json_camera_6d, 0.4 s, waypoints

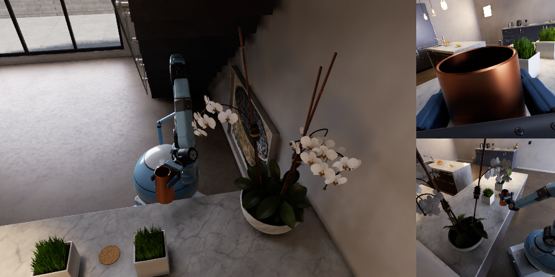R -226 207 1385, -53 53 -66, -85 -33 41, 88. Camera 1290, 0 -78 -62
{"arm": {"position": [-0.226, 0.207, 1.385], "rotation": [0.003, -0.781, -0.625, -0.850, -0.331, 0.410], "gripper": 0.088}}

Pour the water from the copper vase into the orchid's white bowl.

{"arm": {"position": [-0.156, 0.137, 1.393], "rotation": [0.004, -0.785, -0.619, -0.917, -0.250, 0.312], "gripper": 0.078}}
